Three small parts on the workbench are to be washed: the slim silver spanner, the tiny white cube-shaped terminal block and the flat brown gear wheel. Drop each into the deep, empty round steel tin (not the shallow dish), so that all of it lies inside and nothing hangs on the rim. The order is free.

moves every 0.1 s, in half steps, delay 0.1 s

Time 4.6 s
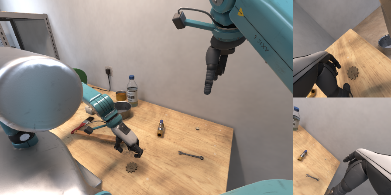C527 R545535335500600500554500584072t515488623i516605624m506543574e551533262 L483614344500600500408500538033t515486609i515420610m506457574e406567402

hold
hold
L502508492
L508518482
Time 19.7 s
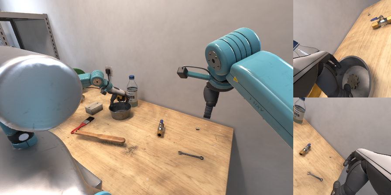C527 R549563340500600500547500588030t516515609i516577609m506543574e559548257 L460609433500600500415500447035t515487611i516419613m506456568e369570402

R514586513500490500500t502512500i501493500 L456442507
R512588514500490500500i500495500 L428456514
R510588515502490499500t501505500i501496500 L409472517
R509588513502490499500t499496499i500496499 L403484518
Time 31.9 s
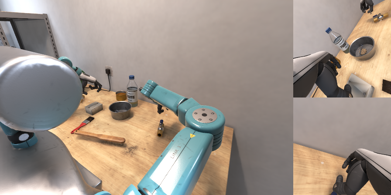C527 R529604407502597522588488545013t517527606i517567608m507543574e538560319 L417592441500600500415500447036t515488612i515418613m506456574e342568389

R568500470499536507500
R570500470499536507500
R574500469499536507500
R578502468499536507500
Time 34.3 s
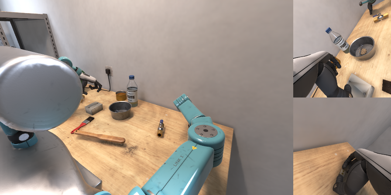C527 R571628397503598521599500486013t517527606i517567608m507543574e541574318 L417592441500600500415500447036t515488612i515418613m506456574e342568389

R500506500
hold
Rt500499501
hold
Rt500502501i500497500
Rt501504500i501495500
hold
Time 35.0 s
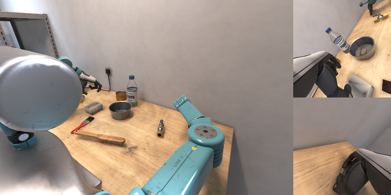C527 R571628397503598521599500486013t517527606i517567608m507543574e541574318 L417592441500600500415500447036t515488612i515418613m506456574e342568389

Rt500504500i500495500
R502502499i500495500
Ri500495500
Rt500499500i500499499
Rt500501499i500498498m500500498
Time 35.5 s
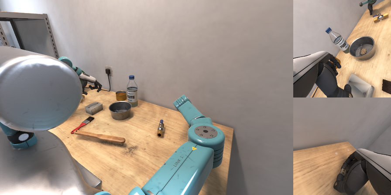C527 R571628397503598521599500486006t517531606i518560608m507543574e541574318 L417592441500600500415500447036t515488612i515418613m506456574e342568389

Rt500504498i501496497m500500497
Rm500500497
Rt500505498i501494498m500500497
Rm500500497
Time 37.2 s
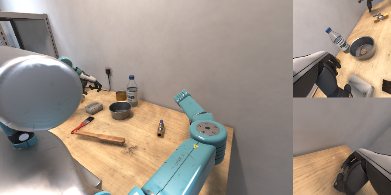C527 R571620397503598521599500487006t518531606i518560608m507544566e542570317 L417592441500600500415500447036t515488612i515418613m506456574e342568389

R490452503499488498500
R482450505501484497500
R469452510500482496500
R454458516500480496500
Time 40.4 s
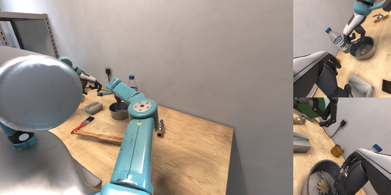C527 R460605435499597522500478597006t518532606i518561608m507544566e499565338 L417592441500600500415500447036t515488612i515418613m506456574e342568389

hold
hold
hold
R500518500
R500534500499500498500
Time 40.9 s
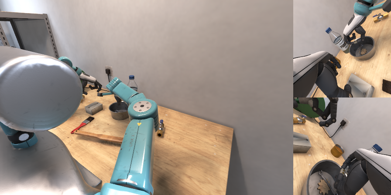C527 R460605435499597522500478597006t518532606i518561608m507544566e499565338 L417592441500600500415500447036t515488612i515418613m506456574e342568389

R500542500
R500540500501498497500e503530501
R500532500e503530501
R500524500e503522501
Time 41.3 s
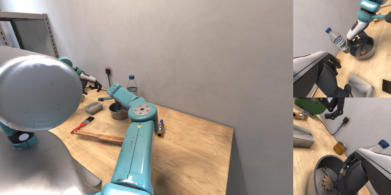C527 R460613435500597522499478597006t518532606i518561608m507544566e499570339 L417592441500600500415500447036t515488612i515418613m506456574e342568389

R500512500e501512502
hold
hold
hold
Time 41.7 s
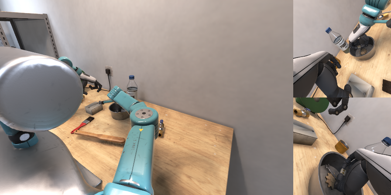C527 R460616435500597523499477597006t518532606i518561608m507544566e499573339 L417592441500600500415500447036t515488612i515418613m506456574e342569389

Ri500497499
R500498500t500501500i500499500
R500496500t500499500i500501500
R500494500t500498500i500501500
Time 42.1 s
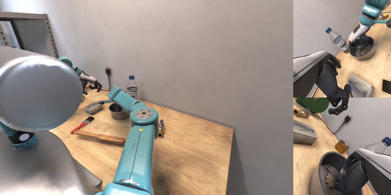C527 R460616435500597523499477597006t518532606i518561608m507544566e499573339 L417592441500600500415500447036t515488612i515418613m506456574e342568389

R500490500t500497500i500502499
R500482500t500497501i500502500
R500468500t499495500i499506500m500500501
R502456499t499493501i499508500m500499504
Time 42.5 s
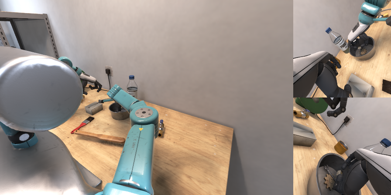C527 R460614435500597523499477597010t518529607i518563608m507544566e499572339 L417592441500600500415500447036t515488612i515418613m506456574e342568389

R501444493t499495500m500500505
R503438480m500500505
R507444453m500500504
R512458430
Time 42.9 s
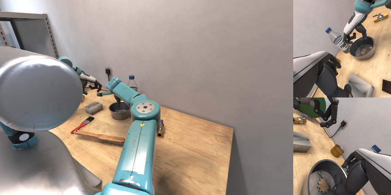C527 R460601432501597523499477597020t517522607i517571608m507544572e505563337 L417592441500600500415500447036t515488612i515418613m506456574e342568389

R515474417
R513486418
R512494433
R508496451
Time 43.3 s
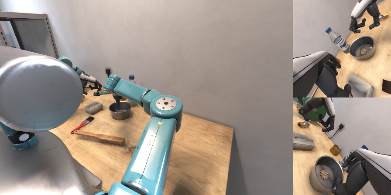C527 R463596416501597523499477597020t517522607i517571608m507544574e519558331 L417592441500600500415500447036t515488612i515418613m506456574e342569389

R504500473m500500501
hold
hold
hold
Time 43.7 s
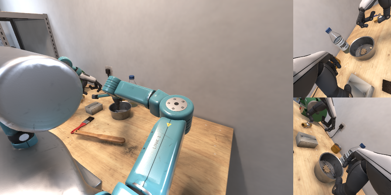C527 R464595411500597523499477597020t517522607i517571608m507544574e522558330 L417592441500600500415500447036t515488612i515418613m506456574e342569389

R500500500
hold
hold
hold
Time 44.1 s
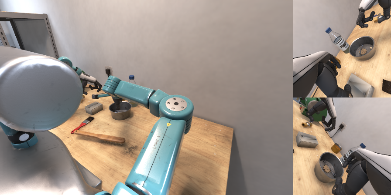C527 R464595411500597523499477597020t517522607i517571608m507544574e521558330 L417592441500600500415500447036t515488612i515418613m506456574e342568389

hold
hold
hold
hold
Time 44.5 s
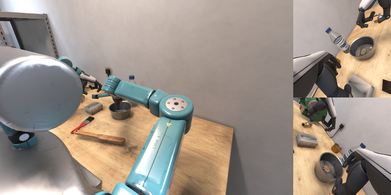C527 R464595411500597523499477597020t517522607i517571608m507544574e521558330 L417592441500600500415500447036t515488612i515418613m506456574e342568389

done
